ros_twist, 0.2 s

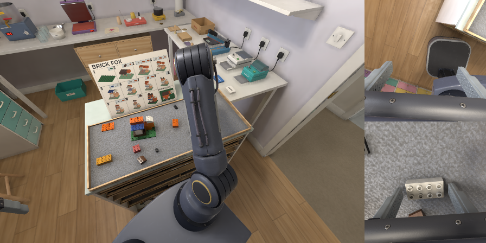R 422 -491 38, 0 0 -100, -20 -98 0, 77. L 328 290 234, 0 0 -100, 0 -100 0, 110. Base. Head -40 52. Camera 29 -49 660, 47 -40 -79, -65 -76 0

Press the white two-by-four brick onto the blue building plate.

right_twist: {linear: {x: 0.002, y: 0.002, z: -0.044}, angular: {x: 0.00, y: 0.01, z: 0.00}}
right_gripper: {position: 0.037}
left_twist: {linear: {x: 0.000, y: 0.000, z: 0.000}, angular: {x: 0.00, y: 0.00, z: 0.00}}
left_gripper: {position: 0.110}
cmd_vel: {linear: {x: 0.000, y: 0.000}, angular: {z: 0.00}}
head: {pan: 0.00, tilt: 0.00}
